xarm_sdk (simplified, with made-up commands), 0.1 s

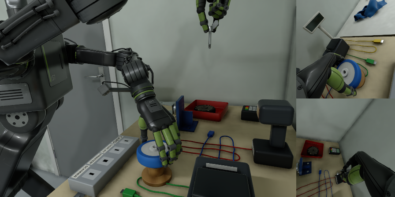R 608 -118 383, 0 0 -100, 94 34 0, 4, tips 15 33 124, 16 59 126, 7 45 62, -10 43 56, -22 42 51. L 405 -254 81, -1 0 -100, -43 90 0, 94, tips 15 10 123, 21 -100 126, 4 -99 126, -13 -96 122, -28 -97 106. Base. Camera 375 -684 351, 6 96 -28, 99 -8 -8
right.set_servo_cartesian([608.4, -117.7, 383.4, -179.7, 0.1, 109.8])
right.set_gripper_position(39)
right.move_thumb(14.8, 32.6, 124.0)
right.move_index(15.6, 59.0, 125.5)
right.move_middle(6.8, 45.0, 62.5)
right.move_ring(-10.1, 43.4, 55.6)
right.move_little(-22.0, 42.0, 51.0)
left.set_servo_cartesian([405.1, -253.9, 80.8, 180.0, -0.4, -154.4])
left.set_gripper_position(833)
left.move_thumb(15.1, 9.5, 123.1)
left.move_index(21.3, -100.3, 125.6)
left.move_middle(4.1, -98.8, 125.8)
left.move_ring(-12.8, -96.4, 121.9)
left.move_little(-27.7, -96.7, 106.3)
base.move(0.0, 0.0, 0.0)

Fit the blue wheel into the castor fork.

right.set_servo_cartesian([607.8, -117.4, 383.9, -179.7, 0.2, 109.8])
right.set_gripper_position(0)
right.move_thumb(16.1, 47.1, 119.2)
right.move_index(17.7, 45.5, 120.6)
right.move_middle(6.8, 45.0, 62.3)
right.move_ring(-10.2, 43.7, 55.4)
right.move_little(-21.6, 42.0, 51.0)
left.set_servo_cartesian([404.2, -251.1, 119.6, 179.9, -0.4, -154.0])
left.set_gripper_position(700)
left.move_thumb(15.4, -18.0, 125.7)
left.move_index(20.2, -81.8, 128.6)
left.move_middle(4.1, -90.4, 125.9)
left.move_ring(-12.8, -96.5, 121.9)
base.move(0.0, 0.1, 0.0)
